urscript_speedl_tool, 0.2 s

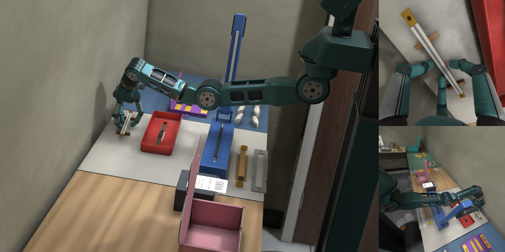R -133 918 1953, 0 100 0, 44 0 -90, 38, tips 0 -27 152, 24 14 152, -23 14 153. Base. Camera 938, 5 42 91, 99 -11 0

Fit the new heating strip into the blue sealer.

speedl(in_tool([0.000, 0.000, 0.000, 0.00, 0.00, 0.00]), a=5)
rq_move(220)
set_thumb([0.000, 0.058, -0.002])
set_index([-0.043, -0.024, 0.004])
set_middle([0.052, -0.033, 0.002])
set_base([0.000, 0.000, 0.00])
